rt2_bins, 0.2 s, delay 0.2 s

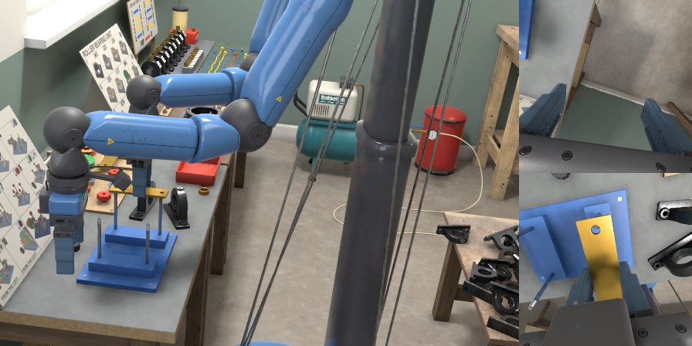R 433 35 144, 0 0 -100, -17 -99 0, 35. L 531 398 194, 0 0 -100, 0 100 0, 94. Base. Camera 354 1441 832, -12 -90 -41, -99 9 9

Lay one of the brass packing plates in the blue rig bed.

0 128 128 124 128 128 128 255 128 128 128 128 128 128 0 128 128 128
